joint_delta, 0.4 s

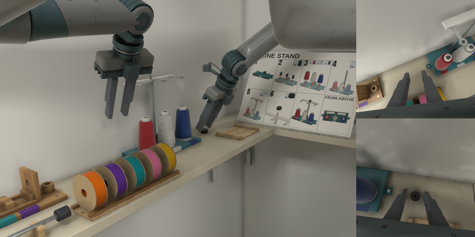R joints 79 43 -119 94 42 -38 70, 697 -280 28, 48 10 -87, 20 -98 0, 44. L joints 69 36 -87 124 44 -89 84, 580 127 170, 45 -2 -89, -5 -100 0, 32. Torso joints 819. Base. Camera -198 538 365, 76 -60 -25, -62 -78 -4

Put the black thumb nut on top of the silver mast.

R483493507480488512503500 L500500500501500500500500 B500500500
